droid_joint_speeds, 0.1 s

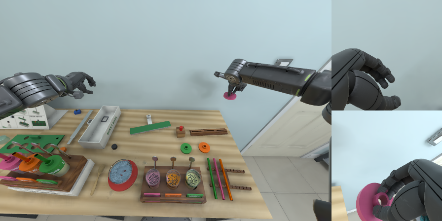R joints 111 44 -118 80 63 -76 90, 648 -359 252, 7 -9 -99, 64 -76 12, 16, tips 13 24 104, 21 52 105, 5 53 105, -8 36 47, -19 35 42. L joints 122 81 -111 124 44 -50 63, 548 320 346, 52 -1 -86, -86 -1 -52, 20, tips 12 -23 105, 20 -56 105, 5 -56 105, -8 -34 56, -18 -33 50. Torso joints 775. Base. Head 0 43. Camera 137 0 601, 73 0 -68, 0 -100 0

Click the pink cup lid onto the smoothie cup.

[0.04, 0.02, 0.00, 0.09, -0.02, -0.05, 0.04, 0.98, 0.000, 0.000, 0.000, 0.000, 0.000, 0.000, 0.000, 0.000, 0.000, 0.000, 0.000, 0.000, 0.000, 0.000, 0.000, 0.02, 0.07, 0.01, 0.04, 0.02, 0.01, -0.04, 0.74, 0.000, 0.000, 0.000, 0.000, 0.000, 0.000, 0.000, 0.000, 0.000, 0.000, 0.000, 0.000, 0.000, 0.000, 0.000, 0.000, -0.034, 0.040, 0.00, 0.00, 0.00]
